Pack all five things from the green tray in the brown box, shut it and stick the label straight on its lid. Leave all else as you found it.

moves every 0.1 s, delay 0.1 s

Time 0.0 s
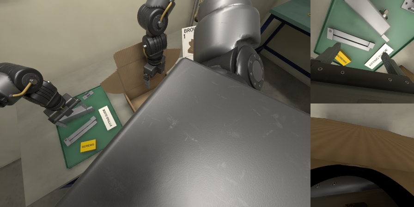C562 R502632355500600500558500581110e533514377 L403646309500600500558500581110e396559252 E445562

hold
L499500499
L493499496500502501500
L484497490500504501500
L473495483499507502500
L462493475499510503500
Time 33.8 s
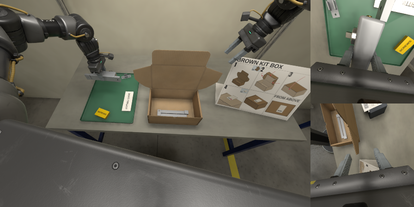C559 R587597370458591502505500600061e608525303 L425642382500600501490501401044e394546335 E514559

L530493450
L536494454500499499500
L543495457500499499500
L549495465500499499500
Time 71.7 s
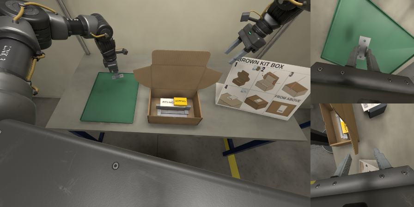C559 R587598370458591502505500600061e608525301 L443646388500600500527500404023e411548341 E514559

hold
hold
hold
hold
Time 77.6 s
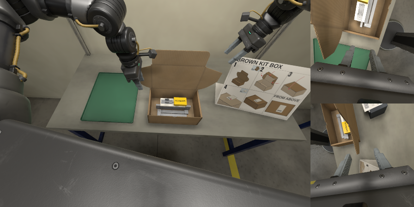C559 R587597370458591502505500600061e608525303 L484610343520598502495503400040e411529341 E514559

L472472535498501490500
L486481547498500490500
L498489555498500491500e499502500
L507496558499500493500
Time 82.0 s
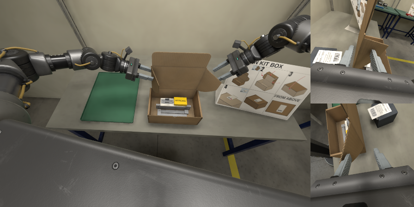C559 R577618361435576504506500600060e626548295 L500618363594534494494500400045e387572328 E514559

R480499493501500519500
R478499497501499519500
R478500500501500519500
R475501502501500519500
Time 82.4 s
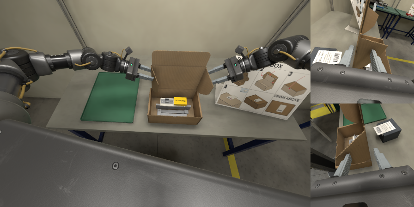C559 R569618358417555505506500600060e631560291 L500618363594534495494500400045e387573328 E514559

R475502501502500517500 L500500499501500500500
R482503493508500513500e506527486 L500501492507500497500
R492504483514500509500e518522474 L500503485513500494500
R498505477517500506500 L500505480516501493500
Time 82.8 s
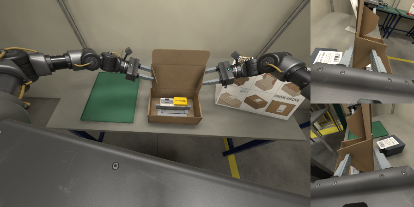C559 R560619357406534506505496600061e630572287 L500618362594533496494504400045e386573327 E514559

R499506477518499505500 L500505479517501493500
R499508480518499505500 L500506481517501493500
R499509483518499506494 L500508483517502493500
R499510484517498505500 L499510484517502493500e497511493
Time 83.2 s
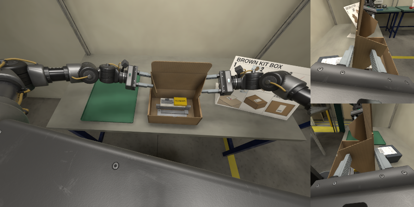C559 R559621350404525512505474597061e637580277 L500621355597525501494526404044e382579322 E514559

R500512484517497505489 L499511484517502493500
R500513485517497505500 L500511485517503493500
R500514486517497504500 L500512485517503494500
R500515487517497503500 L500513486517503495500
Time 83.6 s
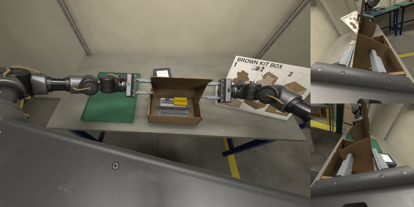C559 R559625343402513513505448585051e639586271 L500625347599513502495552415044e381584319 E514559

R500515489517497502500 L500513487516503495500
R500510493510498501500 L501508492510501497500
hold
R500502500500500500500 L501501499500500500500
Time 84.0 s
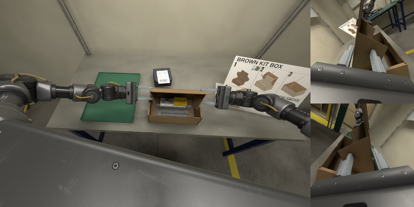C559 R559630338401507512504431572051e638589269 L499630343600506500496569428044e382589317 E514559

R500501500
hold
R500501499500500500540 L498499500500500500516
R499505495499500500540 L484498497
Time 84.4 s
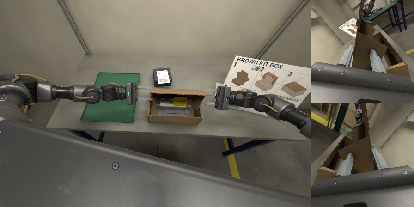C559 R559631338401506512504431572051e638590269 L499630342600506500496570428044e382589317 E514559

R499508490498500500540 L469493495499500500500
R498510486497500500540 L470478496496500500500
R498508486498500500539 L481462499493500500500
R498505491 L493451502491500500500
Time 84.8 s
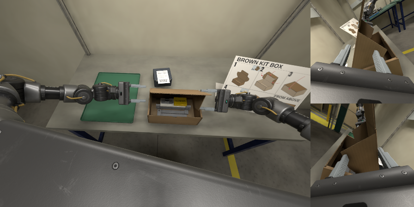C559 R559633335401506512504432573078e639591267 L491628341600507500496569427060e374584312 E514559

R500502496499500500500 L499448504489501501500e488472499
L501445505489501501500e491471501
L504449504490500501500e494477501
R500501500 L517465501493500500500e504489509
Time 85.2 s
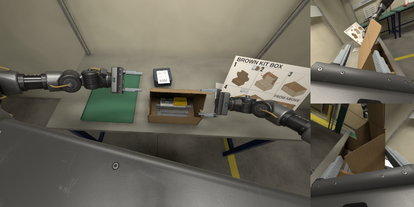C559 R558635333401506512504433574110e639592265 L488604343600508499495556417060e368572311 E514559

L532482497496500500500
L536499491
L530509486
L516517478
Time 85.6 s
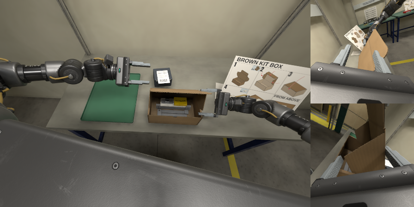C559 R558635333401506512504433574110e639592265 L498595341600508498494550413060e373571317 E514559

L503522474
L497524476
L498524481
L499526488
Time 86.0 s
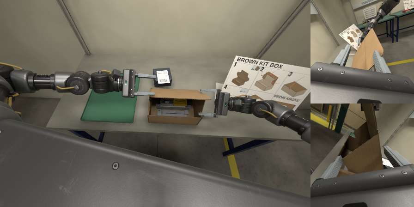C559 R558635333401507512504433574110e639592266 L502604332600508499495550414060e375577316 E514559

L499529494
L500531501
L500531508500500501500e508510503
L500528513498500501500
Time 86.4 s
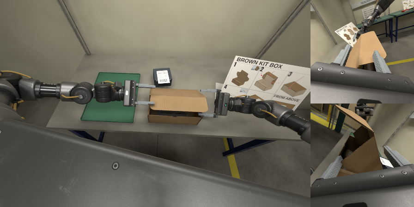C559 R558635333401507512504433574110e639592266 L502614329600507498495549413060e376583315 E514559

L501526516494499501500
L501524516489499502500
L500521514486499502500
L500514510490499502500
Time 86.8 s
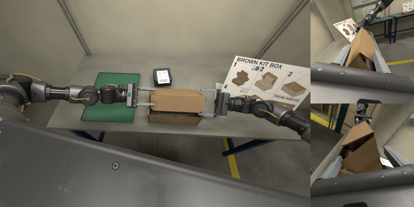C559 R558635333401507512504433574110e639592266 L502623333600507497495543410060e380587316 E514559

hold
hold
hold
R518500500
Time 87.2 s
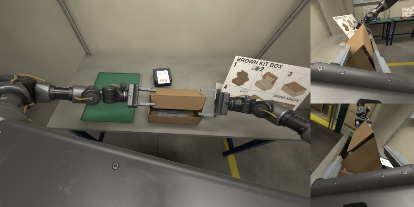C559 R558635333401507512504433574110e639592266 L503627335600508497494532405061e381589316 E514559

R535499499500500500460
R543493498499501498460
R540486495497502496460 L500502501501500501490
R534473493495505493460 L500509497504500500490
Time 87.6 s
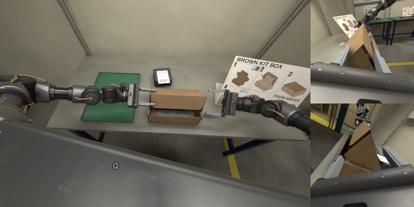C559 R570633332401508512504433574097e643588263 L502627335600508497495532405061e381589316 E514559

R528463492493508490460 L500517493508499500500
R524457491493509489472 L500521491511499500500
R522460491493508490500 L500522491511499500504
R515474495496505493500 L499523492508500500500
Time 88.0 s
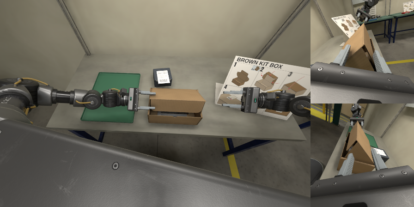C559 R582620329405522521504440580041e653575251 L503632332600507498495542409062e382592315 E514559

L499522492502500501505
L500517496493500501500
L500513500484500501500
L500510500480499502500e503502501
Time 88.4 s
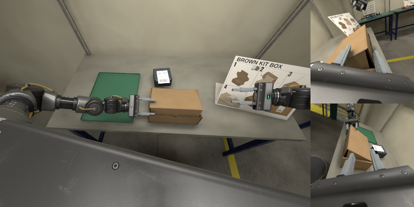C559 R586613327407528525504442582041e656569246 L502641329600508498495545411059e383597313 E514559

L500509498479499502500
L500508495480500501500
L499508492480500501503
L499509490479500501500
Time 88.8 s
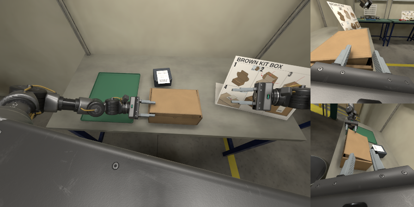C559 R586613327407528524504442582041e656569246 L502644328600508497495520402058e384598312 E514559

L500509491481501501500
L500506495488501501500
L498501498
L492492501
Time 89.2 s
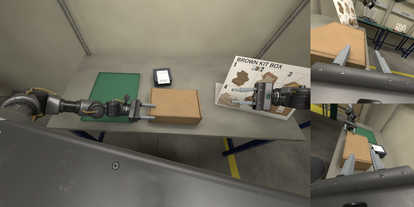C559 R586613327407528524504442582041e656569246 L502647325600508494495493400062e385600311 E514559

L485479505499500502500
L476467511502500505500
L470462514503500508500
L466461515504501510500e470450497
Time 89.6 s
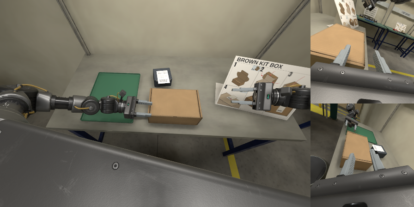C559 R586613327407528524504442582041e656569246 L496639327599512494495492400061e378592310 E514559

L465462516505501511500
L466462516505501512500
L468464515504501511500
L479476509503501507500
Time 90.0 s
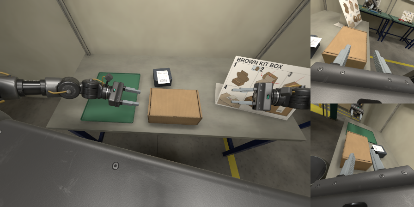C559 R586613327407528524504442582041e656569246 L482623333596528495495498400061e366573307 E514559

L492491503
hold
hold
B499500501
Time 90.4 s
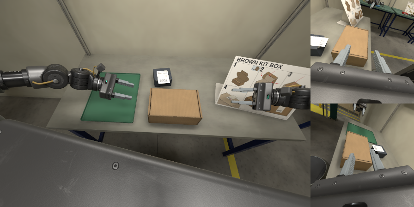C559 R586613327407528524504442582041e656569246 L476617336594534495495500400061e363566305 E514559

B499500511
B500500527
R498499500 L498500499 B500500541
L497501501 B500500541
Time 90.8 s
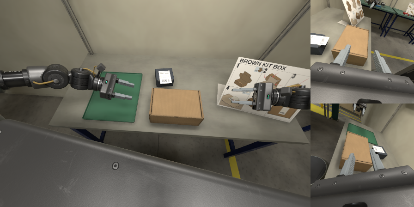C559 R586613328407528524504442582041e655569246 L476617336594534495494500400061e362567306 E514559

R498500502 B500500530
hold
R504500498 L504499499
L504499499
